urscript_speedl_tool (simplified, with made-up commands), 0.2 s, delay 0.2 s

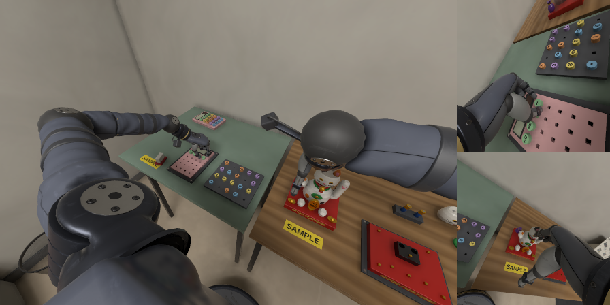R 195 332 258, 0 100 0, 67 0 74, 96, tips 15 -12 123, 21 106 124, 4 106 125, -13 107 122, -28 104 102. L -124 561 564, 3 100 1, -97 3 -24, 11, tips 15 -28 124, 16 -63 126, 7 -45 63, -10 -42 56, -22 -42 50. Base. Camera 602, 0 69 72, 100 0 0

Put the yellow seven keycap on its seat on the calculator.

right: speedl(in_tool([0.000, 0.000, 0.000, 0.00, 0.00, 0.00]), a=5)
right: rq_move(0)
right: set_thumb([0.000, 0.000, 0.000])
right: set_index([0.000, 0.000, 0.000])
right: set_middle([0.000, 0.000, 0.000])
right: set_ring([0.000, 0.000, 0.000])
right: set_little([0.000, 0.000, 0.000])
left: speedl(in_tool([0.149, -0.087, -0.011, 0.00, 0.00, 0.00]), a=5)
left: rq_move(220)
left: set_thumb([-0.003, -0.006, 0.000])
left: set_index([0.000, 0.000, 0.000])
left: set_middle([0.000, -0.006, 0.004])
left: set_ring([0.000, -0.002, 0.008])
left: set_little([0.003, 0.005, 0.014])
set_base([0.000, 0.000, 0.00])
